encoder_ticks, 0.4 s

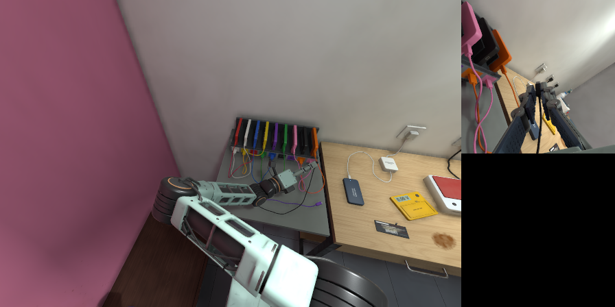R joints -72 94 -45 113 -71 40 117, 537 -63 153, 67 -74 2, -28 -23 93, 11. Torso joints 414. Base. Camera -5 154 787, 63 16 -76, 24 -97 0
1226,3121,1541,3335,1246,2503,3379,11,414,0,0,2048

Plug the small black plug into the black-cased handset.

1252,3190,1504,3271,1089,2486,3356,0,413,0,0,2048
